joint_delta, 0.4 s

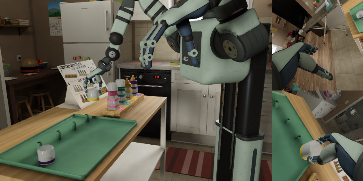R joints 143 12 -9 127 8 22 7, 468 -316 186, 0 0 -100, 93 -37 0, 49, tips 13 11 105, 20 73 106, 5 72 105, -9 36 48. L joints 153 -8 -77 119 -69 -18 -22, 387 409 394, 0 0 -100, -100 0 0, 81, tips 13 10 103, 18 -89 104, 3 -90 105, -11 -90 102. Torso joints 791. Base. Camera 563 817 442, -25 -94 -23, -96 26 -1

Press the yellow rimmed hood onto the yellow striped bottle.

R658579342559458449365485t503537488i498479498m500480496r500500500 L500500500500500500500500 B500500500
